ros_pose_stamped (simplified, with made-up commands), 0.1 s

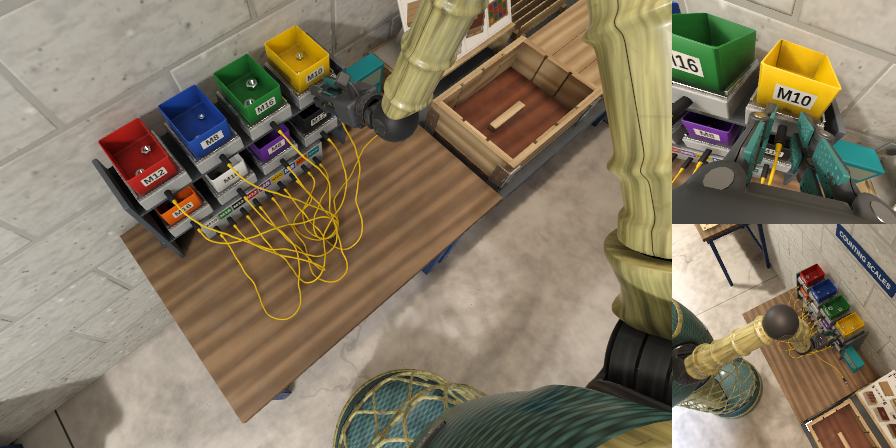R 769 -392 298, 90 -7 -43, -8 -100 0, 28. Camera 306 33 984, 29 -28 -92, -72 -70 -2
pose: {position: {x: 0.7693, y: -0.3915, z: 0.2978}, orientation: {x: 0.846, y: -0.036, z: 0.532, w: 0.021}}
gripper: {position: 0.0284}

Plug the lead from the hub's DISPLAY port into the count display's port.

pose: {position: {x: 0.7664, y: -0.3916, z: 0.3013}, orientation: {x: 0.846, y: -0.035, z: 0.531, w: 0.021}}
